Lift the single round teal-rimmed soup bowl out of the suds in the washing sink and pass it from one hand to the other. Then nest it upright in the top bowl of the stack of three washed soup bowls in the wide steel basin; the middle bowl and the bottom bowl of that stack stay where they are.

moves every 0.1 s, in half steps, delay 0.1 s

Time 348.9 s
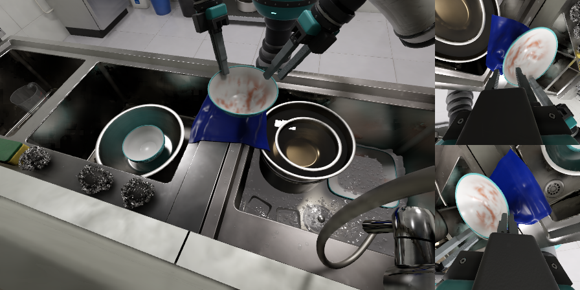C559 R499584355517592464453540579002e444541425 L533580343452588506418458462036e613565359

R446498512497506495500 L557464486500502500540
R428500515497508495500 L560472483500500500539e548472509
R416506515497508495500 L548482486e547472511
R408510519499508496500 L532490491e531480508
R404516520501510498500 L516498495
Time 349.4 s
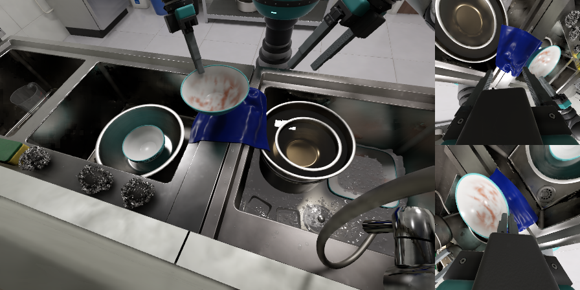C559 R476585359519590461462543582002e438543442 L546573340452588506418457463080e624559361

R404522518500510500500
R407530517499508502500
R410538518499508502500 L500500500
R415546517500508500500
R417552516500508500500
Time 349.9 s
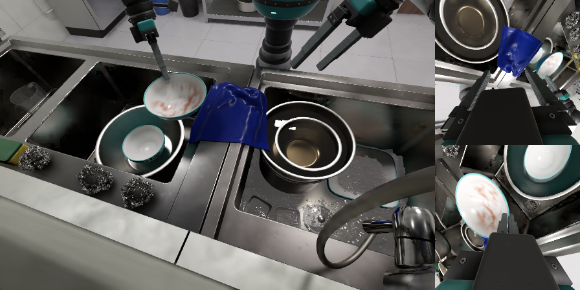C559 R453594364516590460467543584002e437546455 L547573340452588506418458463080e624559361

R420558515499508502500
R424564514497508501500
R431570514498506499500
R435572513498506499500
R438574510500506500500
